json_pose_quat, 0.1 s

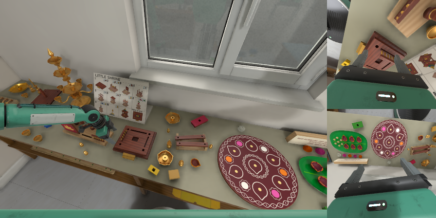R 393 -587 518, 0 0 -100, 0 100 0, 110. L 547 285 107, 5 -26 -97, 99 17 0, 80. Base. Head 0 47. Camera 134 -1 774, 68 0 -73, 0 -100 0
{"right": {"position": [0.393, -0.587, 0.518], "rotation": [0.001, 0.000, -1.000, -0.001], "gripper": 0.110}, "left": {"position": [0.547, 0.285, 0.107], "rotation": [0.101, 0.639, 0.758, -0.085], "gripper": 0.080}, "base": [0.000, 0.000, 0.000], "head": [0.001, 0.819]}

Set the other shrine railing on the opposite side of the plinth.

{"left": {"position": [0.533, 0.300, 0.109], "rotation": [0.108, 0.572, 0.809, -0.076]}, "head": [-0.001, 0.819]}
